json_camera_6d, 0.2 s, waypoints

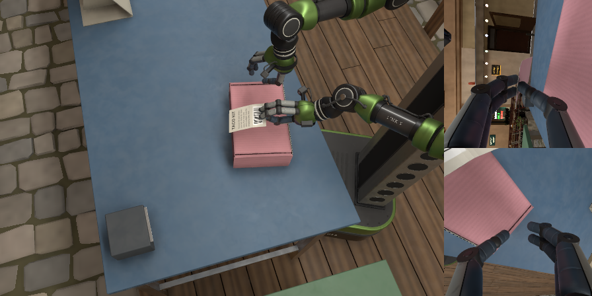R 117 -221 1139, -38 21 90, -73 -66 -16, 29, tips 0 -23 145, 12 23 146, -12 24 146. L 122 -96 1076, -100 2 6, 7 43 90, 0, tips 0 7 144, 12 -6 146, -12 -6 146. Base. Camera 1105, 0 -43 -90
{"right": {"position": [0.117, -0.221, 1.139], "rotation": [-0.564, 0.720, -0.406, -0.733, -0.662, -0.157], "gripper": 0.029, "thumb": [0.000, -0.023, 0.145], "index": [0.012, 0.023, 0.146], "middle": [-0.012, 0.024, 0.146]}, "left": {"position": [0.122, -0.096, 1.076], "rotation": [0.007, -0.904, 0.427, 0.066, 0.427, 0.902], "gripper": 0.000, "thumb": [0.000, 0.007, 0.144], "index": [0.012, -0.006, 0.146], "middle": [-0.012, -0.006, 0.146]}, "base": [0.000, 0.000, 0.000]}

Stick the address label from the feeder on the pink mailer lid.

{"right": {"position": [0.100, -0.220, 1.143], "rotation": [-0.715, 0.598, -0.362, -0.640, -0.768, -0.006], "gripper": 0.022, "thumb": [0.000, -0.018, 0.143], "index": [0.012, 0.019, 0.145], "middle": [-0.012, 0.020, 0.145]}, "left": {"position": [0.158, -0.129, 1.096], "rotation": [-0.036, -0.904, 0.426, 0.155, 0.416, 0.896], "gripper": 0.000, "thumb": [0.000, 0.001, 0.142], "index": [0.012, -0.001, 0.143], "middle": [-0.012, 0.000, 0.143]}, "base": [0.000, 0.000, 0.000]}
